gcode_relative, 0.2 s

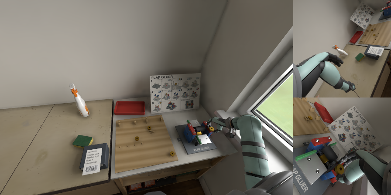R 316 -551 838, 0 0 -100, 100 0 0, 24, tips 6 22 104, 20 59 105, 3 58 105. L 358 379 1119, 0 0 -100, -87 50 0, 64, tips 13 -1 104, 17 -78 106, 3 -77 105. Base. Head -22 36. Camera 126 -33 1399, 69 -30 -66, -37 -93 4

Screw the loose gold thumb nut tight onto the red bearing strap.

T1 G91 G1 X0.0 Y0.0 Z0.0 A0.0 B0.0 C0.0 S36.4
T1 M100 (thumb) 4.7 -2.1 1.0
T1 M100 (index) -1.9 -0.1 0.0
T1 M100 (middle) 0.2 1.5 1.0
